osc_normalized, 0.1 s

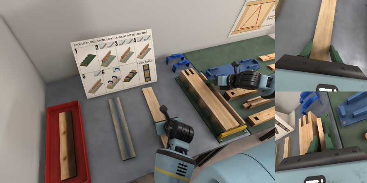R 528 -186 64, 70 26 -66, 0 -93 -36, 23. L 407 153 19, 64 -4 -76, -6 -100 1, 57. Base. Camera 97 390 699, 60 -22 -77, -33 -94 1

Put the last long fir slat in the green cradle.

[0.000, 0.000, 0.000, 0.000, 0.000, 0.000, 0.47, 0.000, 0.000, 0.000, 0.000, 0.000, 0.000, 0.13, 0.000, 0.000, 0.000]
